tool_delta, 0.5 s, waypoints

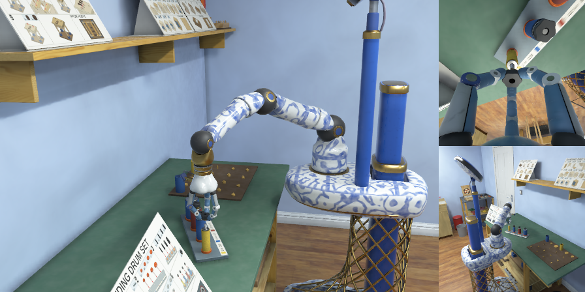R -65 621 1317, 0 100 1, 94 0 35, 23, tips 0 -19 146, 17 10 146, -17 10 146. Base. Camera 772, -1 28 96, 100 3 0

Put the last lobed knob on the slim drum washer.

R501499505501500500485t500515493i482489490m518490490
